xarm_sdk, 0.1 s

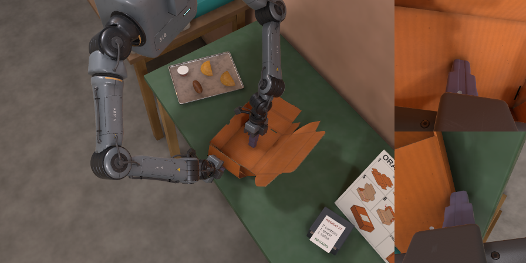R 357 -162 63, 6 56 -83, -9 -82 -57, 0. L 391 25 16, 6 -32 -95, -15 -94 30, 0. Base. Camera 823 -812 1618, -35 40 -85, 82 57 -7
right.set_servo_cartesian([356.8, -162.1, 62.9, -145.6, 0.1, -5.9])
right.set_gripper_position(0)
left.set_servo_cartesian([391.1, 25.4, 16.2, 162.2, -6.0, -7.2])
left.set_gripper_position(0)
base.move(0.0, 0.0, 0.0)

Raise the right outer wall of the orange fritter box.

right.set_servo_cartesian([357.3, -146.2, 67.9, -136.3, -0.1, -5.9])
right.set_gripper_position(19)
left.set_servo_cartesian([386.3, 24.9, 8.2, 162.0, -6.1, -7.1])
left.set_gripper_position(1)
base.move(-0.1, 0.0, 0.0)
